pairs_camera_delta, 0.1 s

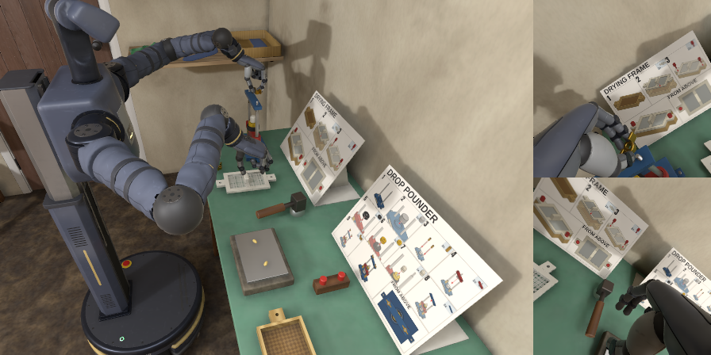R -42 -24 1017, -2 79 62, 96 -15 22, 41, tips 15 19 125, 24 74 125, 6 75 126, -10 41 66, -21 39 59. L -36 -345 1298, 9 85 52, -97 19 -15, 10, tips 16 -31 125, 24 -58 126, 6 -53 125, -10 -42 59, -22 -41 53. Base. Camera 837, 2 -79 -61

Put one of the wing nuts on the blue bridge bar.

R: position x=+0 y=+0 z=+0 grip=-1 thumb thumb_x=+0 thumb_y=+0 thumb_z=+0 middle middle_x=+0 middle_y=+1 middle_z=+0 little little_x=+0 little_y=+0 little_z=+0 | L: position x=-1 y=+18 z=+15 rotation rx=+0.0 ry=+0.1 rz=-0.1 grip=-10 thumb thumb_x=+2 thumb_y=-7 thumb_z=-1 index index_x=-1 index_y=+8 index_z=-3 middle middle_x=+0 middle_y=+0 middle_z=-1 ring ring_x=+0 ring_y=-1 ring_z=+0 little little_x=+0 little_y=+0 little_z=+0 | base forward=+0 left=+0 turn_left=+0.0
